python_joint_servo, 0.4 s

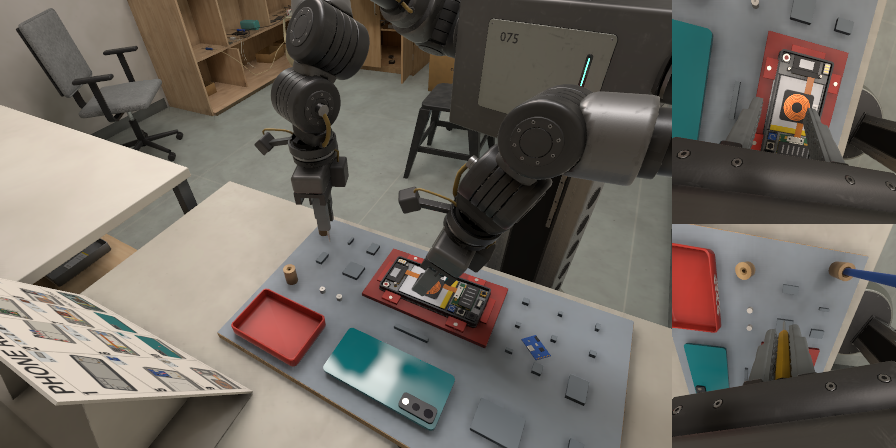R joints 125 6 -129 89 -56 35 -136, 563 -108 133, -1 1 -100, -80 -61 0, 14. L joints 102 26 -96 109 -63 7 -77, 510 69 88, 8 -37 -93, -96 -27 3, 48. Torso joints 628. Camera 849 308 552, -45 -61 -65, -74 66 -10
right.servo_j([2.178, 0.111, -2.250, 1.556, -0.971, 0.618, -2.369])
right.gripper.move(0.014)
left.servo_j([1.782, 0.456, -1.681, 1.909, -1.103, 0.128, -1.352])
left.gripper.move(0.048)
torso.move(0.628)

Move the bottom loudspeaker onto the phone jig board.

right.servo_j([2.111, 0.179, -2.287, 1.318, -1.112, 0.663, -2.473])
right.gripper.move(0.000)
left.servo_j([1.758, 0.268, -1.694, 1.807, -1.108, 0.095, -1.277])
